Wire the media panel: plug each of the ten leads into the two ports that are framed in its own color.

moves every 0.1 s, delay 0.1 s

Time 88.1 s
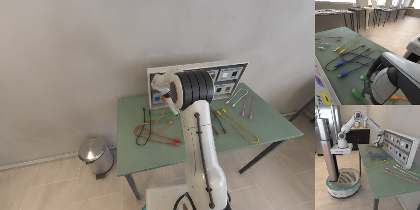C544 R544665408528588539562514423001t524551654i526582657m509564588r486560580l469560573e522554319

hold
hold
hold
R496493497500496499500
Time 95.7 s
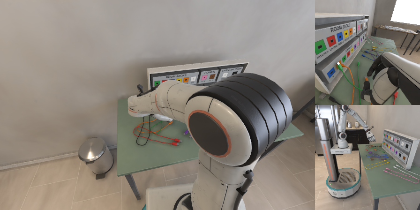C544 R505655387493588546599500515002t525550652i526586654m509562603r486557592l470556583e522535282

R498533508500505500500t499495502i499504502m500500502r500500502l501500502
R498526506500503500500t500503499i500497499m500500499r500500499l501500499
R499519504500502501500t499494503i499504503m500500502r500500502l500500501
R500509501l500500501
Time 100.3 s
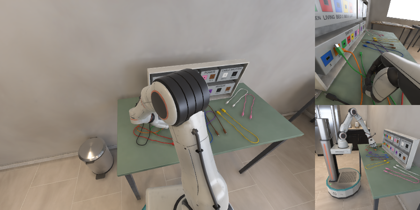C544 R505678395496588546600500509000t525560654i527574655m509562591r486558581l469558574e511545301

R501481497m500502498
R501475495r500502499l500501499
R501474495r500502499
R501476496
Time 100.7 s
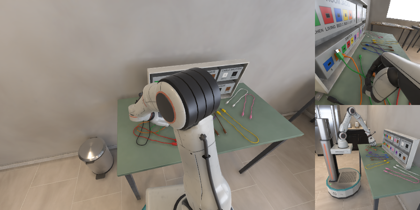C544 R505669393496588547600500509000t525560654i527574655m509564589r486560580l469560572e515541294

R501481496
R501489497
R500496499501500499500
hold
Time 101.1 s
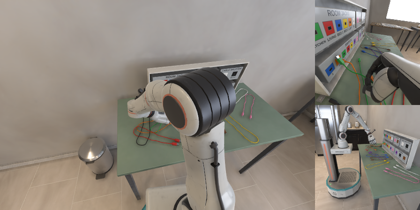C544 R505663392496588547600500509000t525560654i527574655m509564589r486561580l469560572e516539291

R501500500
hold
hold
R502489496500501501500
R503477492500502501500
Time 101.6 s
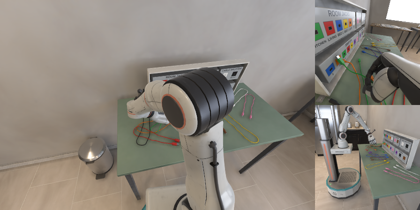C544 R505663392496588547600499509000t525560654i527574655m509564589r486561580l469560572e517539290

R503470490500503500500
R504468489500503500500
R504466489500503500500
R506467489500504500500
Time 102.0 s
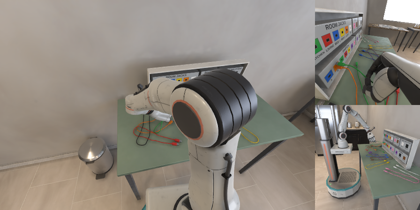C544 R506650388498588547600500505000t525560654i527574655m509564589r486561580l469560572e523535281

R508470488500507500500
R512474487500510500500
R514482488499511499500
R515488490500512499500
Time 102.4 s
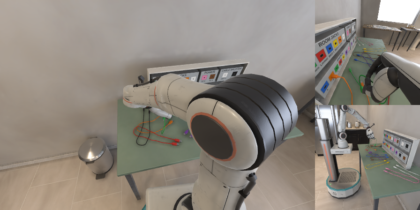C544 R511638383503588547600500493000t525560654i527574655m509564589r486561580l469560572e526533275

R515493492500512500500
R516495494500513500500
R518496497500513500500
R519496500500513499500
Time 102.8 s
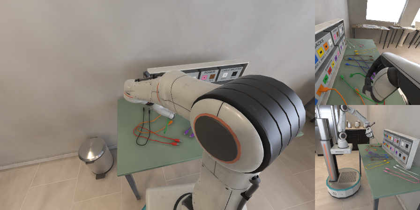C544 R518635380512588546597500475000t525560654i527574655m509564589r486561580l469560572e526534277

R521497503500512499500
R523499508500512500500
R526500512500512500500
R527500515500512500500
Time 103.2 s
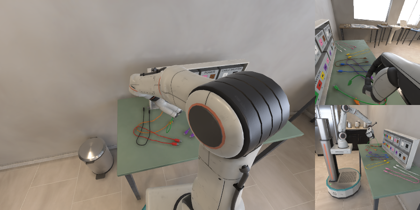C544 R527634382520588543591500458000t525560654i527574655m509564589r486561580l469560572e525535283

R525501515500512500500
R523501514500511499500
R519501512500508499500
R515500509501506499500
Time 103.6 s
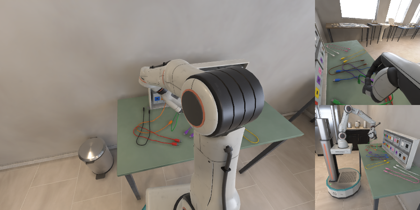C544 R538635388527588538582500443000t525560654i527574655m509564589r486561580l469560572e524538292

R509499505501503500500
hold
R501499499
hold
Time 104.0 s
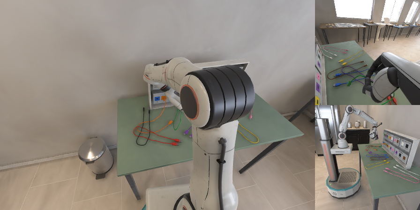C544 R541635391528588537580500440000t525560654i527574655m509564589r486561580l469560572e525538293

hold
hold
hold
hold
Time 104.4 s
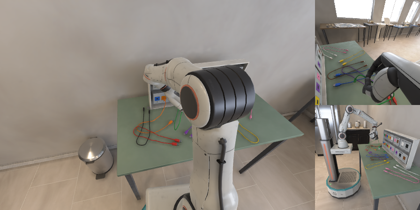C544 R541635391528588538580500440000t525560654i527574655m509564589r486561580l469560572e525538293

hold
hold
hold
R505509500
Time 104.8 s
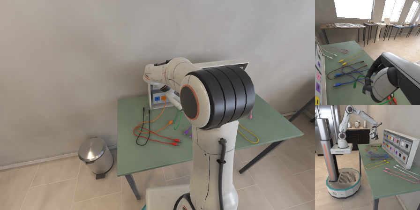C544 R541635391528588538580500440000t525560654i527574655m509564589r486561580l469560572e525538293

R509520500
R508526497500499500500
R503526492
R496523486500499500500
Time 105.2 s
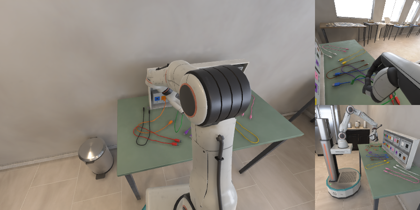C544 R544644390528588538580500440000t525560654i527574655m509564589r486561580l469560572e524540296

R491520481
R488519479
R488519480
R488520481
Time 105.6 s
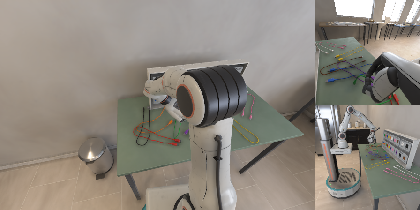C544 R540653382528588538581500441000t525560654i527574655m509564589r486561580l469560572e522540295

R488521482
R488522483
R489522484
R490523484
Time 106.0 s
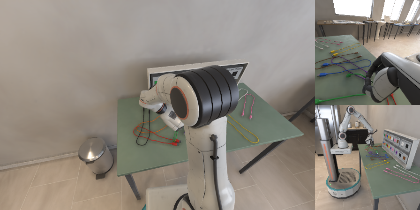C544 R534663375529588538581500441000t525560654i527574655m509564589r486561580l469560572e519541297

R491523485
R491523487
R492523488
R494520490
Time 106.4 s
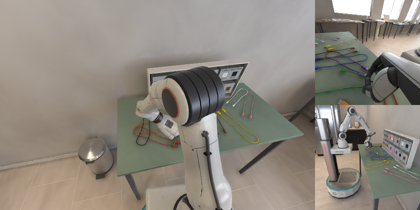C544 R530674369529588538580500441000t525560654i527574655m509564589r486561580l469560572e515544300

R495517492t505531478i506471479
R497509495t503520486i504482487m500500503r500499502l501499502
Rt500497498i500503497m500497509r500499505l501497507
R501499499t499481501i497518501m500498509r500495510l502495509
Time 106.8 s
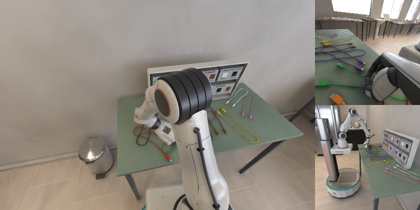C544 R528680366528588538580500441000t525560654i527574655m509564590r486560581l469559573e513545302

Rt499477503i497521502m500499512r500497511l501497509
Rt499478503i497518502
Rt500492500i499506501m499500506r500500503
Rt500500499r500500502l500500502
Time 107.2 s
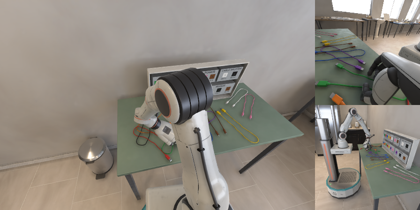C544 R528680366528588538581500441021t524536656i524596656m509562604r486557592l470555583e513545302

Ri500498500
R501495500m500500501
R502489502
R506481506
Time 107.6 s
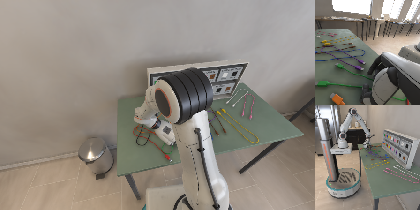C544 R528678366528588538581500441019t524538655i524596657m508561605r486557594l469555585e514544301

R510476511i500499500
R515475518
R519478524
R518485524
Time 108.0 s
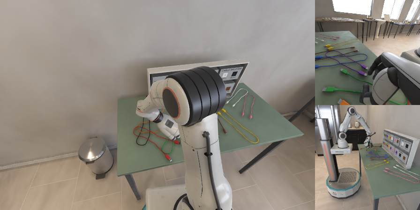C544 R533669373527589537581500441018t524539655i524595657m509561605r486557594l469555585e519542299

R515492519501500499500
R509496511
hold
hold
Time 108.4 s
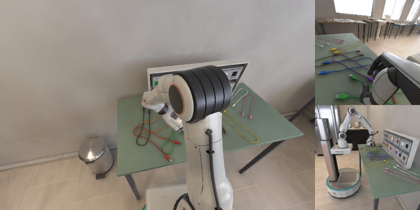C544 R538665380528588538581500441018t524539655i524595657m509561605r486557594l469555585e520542300

hold
hold
R498502507500495500500t500502500i500497500
R496504515500490500500t500503499i500496498l501501499
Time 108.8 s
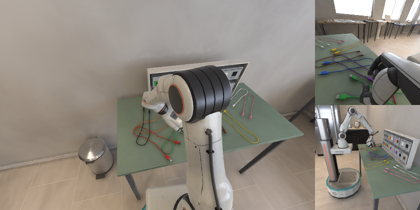C544 R538665381528588538581500442018t524539655i524595657m509561605r486557594l469555585e520542300

R494505520500487500500t501514495i502486494m500500497r500501497l501501497
R492505522500486500500t500503500i500497500m500501500r500501500l501500500
R493504521500486500500t501508497i501491497m500500499r500500499l500500499
R494503518500487501500t500494503i499505503m500501502r500500502l500500502
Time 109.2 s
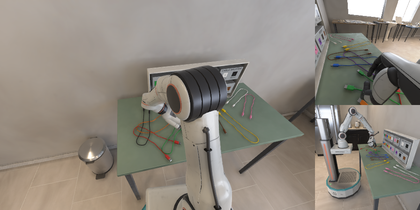C544 R534668390520588542591499459006t524547653i525587655m509562604r486557593l470555584e518544302

R495503514501490501500t500496502l500500501
R497502510501493500500
R498501506501496500500m500500501
hold
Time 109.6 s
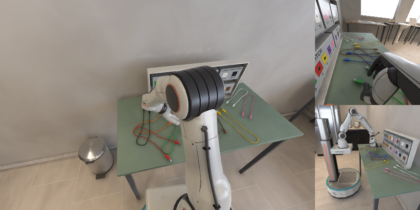C544 R532669396514588545596499471012t524543655i525591656m509562605r486557594l470555585e518544303

R501499499
hold
hold
hold
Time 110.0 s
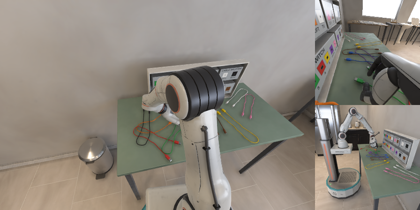C544 R531669396514588545596500472013t524543655i525591656m509562606r486557594l470555585e518544303

R505504506
R510509512
R512514514
R511516512500501500500
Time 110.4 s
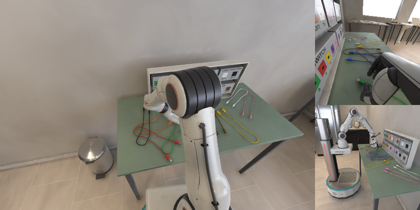C544 R535673401514588545596500472013t524543655i525591656m509562606r486557594l470555585e519547307

R507517507
R503517502500500500500
R501515500
R501513500
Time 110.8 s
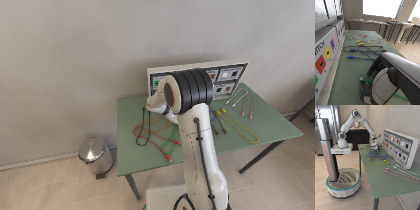C544 R536681403514588545596500471013t524543655i525591656m509562606r486557594l470555585e518551313

R501507499
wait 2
R500501499
hold
R501501499
R501502499
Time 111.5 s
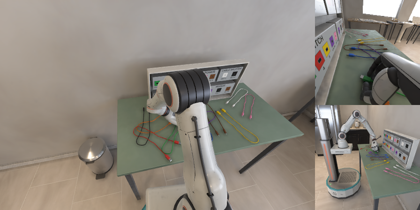C544 R536683403514588545596500471012t525543654i525591656m509562606r486557594l470555585e517552314

hold
Rt499500501i500500501
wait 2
Rt499505500i500495500
hold
Ri500495500
Ri500495500
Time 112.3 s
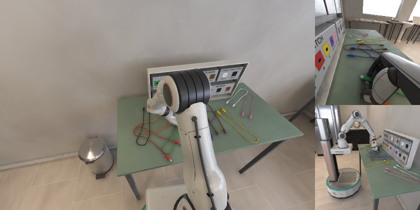C544 R536683403514588545596500471006t525547654i525586656m509562606r486557594l470555585e517552314

hold
Rt499502500i500495500
Rt499503500i500495500
Rt499499500i500499500
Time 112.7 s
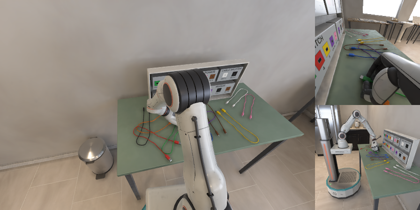C544 R536683403514588545596500471003t525548654i526582657m509562606r486557594l470555585e517552314

Rt500508497i501492496m500500498r500500498l500500498
Rt502518491i504483490m500499495r500500496l501500496
Rt503526487i505476485r500500496
Rm500500495r500500496l501501496
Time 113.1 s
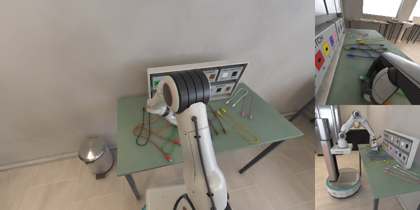C544 R536683403514588545596500471000t526550653i529580656m509561601r486557591l470556582e517552314

Rt503526487i503476484m500500495r500500496l501501496
Rr500500496
R501499499m500500496r500501496l500501497
R501497499m500500496r500501496l500501497
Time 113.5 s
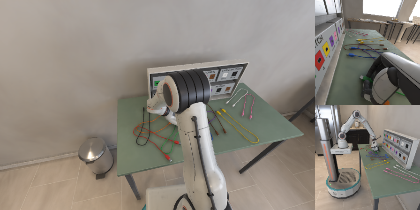C544 R536683403514588545596500471000t525550654i526580656m509561596r486557586l470557577e517552314

R501493499t503525487i505477485m500500496r499501496l500501497
R500488499t502520490i504480488m500500496r499501496l500501497
R500483499t502516493i503484491m500501496r499501496l500501497
R501480499t501512495i502488494m500501496r500501496l500501497
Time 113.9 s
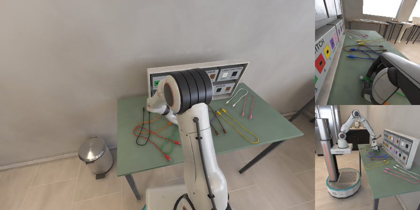C544 R536679403514588545596500471000t525550654i526580656m509562591r486558581l469558573e518550312

R501478499m500501497r500502498l500501498
R501476499m500502499l500501499
R500477499
R500482499
